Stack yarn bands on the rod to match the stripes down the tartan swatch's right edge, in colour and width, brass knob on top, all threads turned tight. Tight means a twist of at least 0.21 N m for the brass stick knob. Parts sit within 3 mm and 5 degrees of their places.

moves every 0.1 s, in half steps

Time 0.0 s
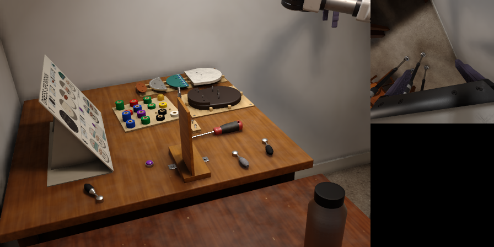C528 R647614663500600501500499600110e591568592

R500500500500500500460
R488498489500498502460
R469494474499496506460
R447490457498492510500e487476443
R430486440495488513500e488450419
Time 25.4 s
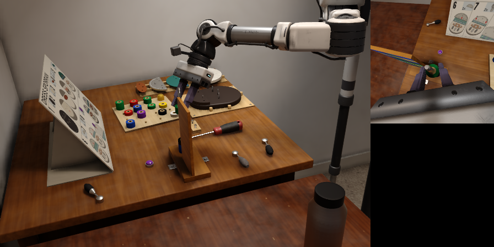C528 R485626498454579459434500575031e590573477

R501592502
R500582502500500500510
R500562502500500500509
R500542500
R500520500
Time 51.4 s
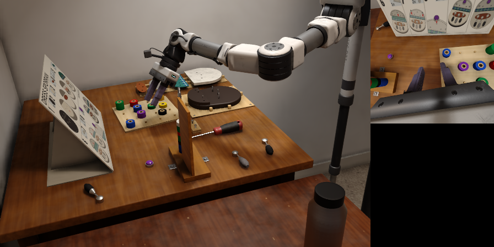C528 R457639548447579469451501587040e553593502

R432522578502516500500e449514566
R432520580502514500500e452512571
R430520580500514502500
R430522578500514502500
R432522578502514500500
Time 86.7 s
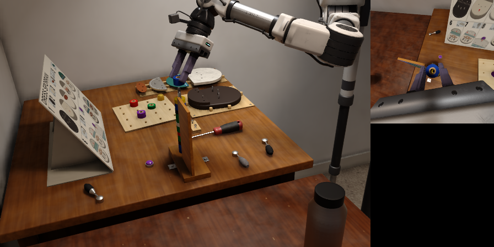C528 R486601499454579460434500575031e588577477

R498512500500498500500
R496524499
R498534500
R500538500500500500510
R500536500500500500509
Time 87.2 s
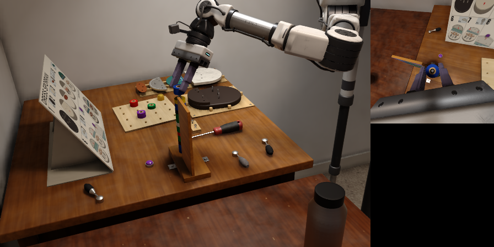C528 R485609498454579459433500575031e588580477

R500528500
R500516500
R500506500
hold
hold
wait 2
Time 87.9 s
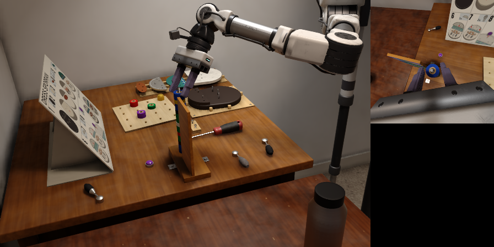C528 R485612498454579459434500575040e589582477

R520500519
R538502540
R536510566505494497500e482508506
R521522585510486494500e450510519
R498534596512482493500
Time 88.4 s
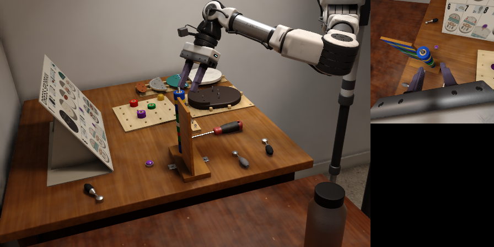C528 R491613509456580460431499573040e585583478

R479538598516478493497
R469540597518476492500e416452550
R469540597519476490500e422440553
R469536595520474492500
R469540597521472491500e426504563
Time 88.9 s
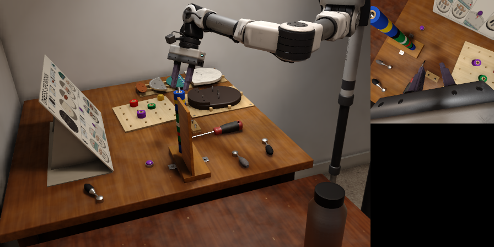C528 R484624539472590466416494553037e562578492

R469540597521472491500e431498566
R469536597520472492500
R469538597522472493500
R469540595523474491500
R469540595521474491500
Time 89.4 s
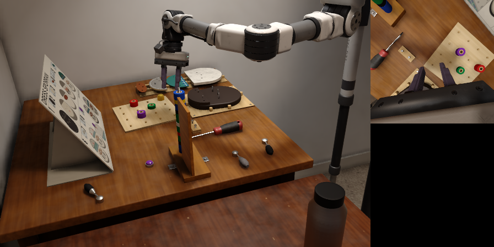C528 R475636565488597480404494527037e545582511

R469538597520474492500
R469538597518476492500
R469540595518476494500
R469540595518478494500
R470536592515482495500e477532579
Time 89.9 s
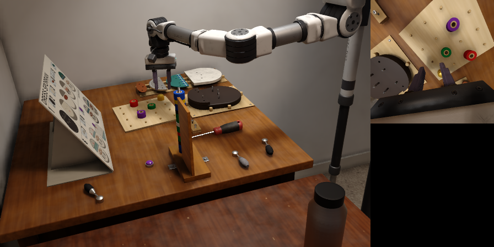C528 R467647591499600495400499503037e534591532

R474528574509488498500
R484520550504494499500
R493510523
hold
R498500500
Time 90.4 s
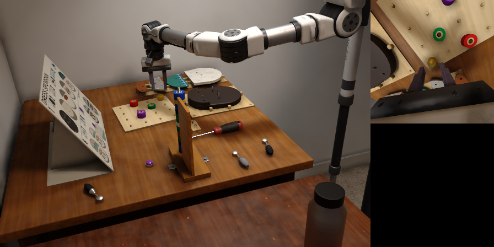C528 R463651603500600500400500497037e531594544

hold
R500502500
R500522500
R500544500
R500550500
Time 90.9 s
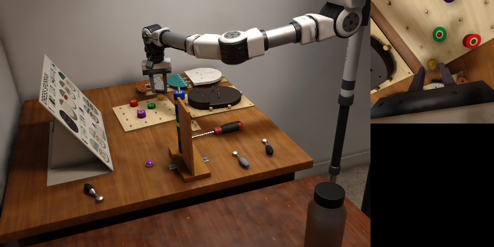C528 R463656603500600500400500497037e532596544

R500544502
R501526502
hold
hold
R500500498500500500463
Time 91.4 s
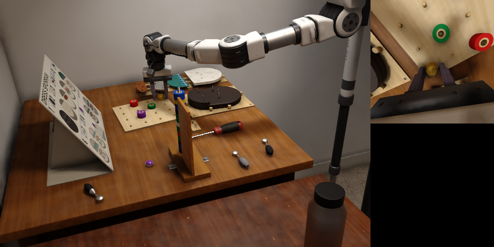C528 R463662603500600500400500498037e532599545

hold
R500500500
hold
hold
hold
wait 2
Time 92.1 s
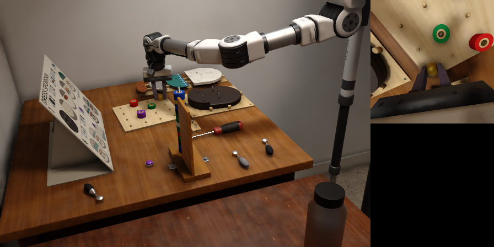C528 R463662603500600500400500498026e532599545

R500474500500462500500
R501448496500424500500
R504428474500412500500
R510422451498412500500
R515430428498410500500e515484436
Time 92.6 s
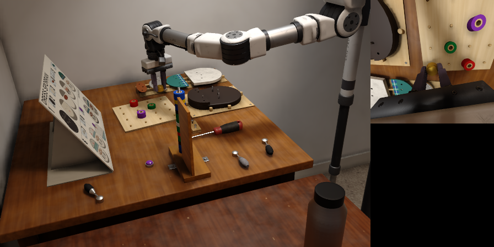C528 R464648598499600500420500441026e533593538

R521446412498410500500
R520454406498410500500
R520454406499410498500
R520454406500410498500
R520454406500412500500e535466430
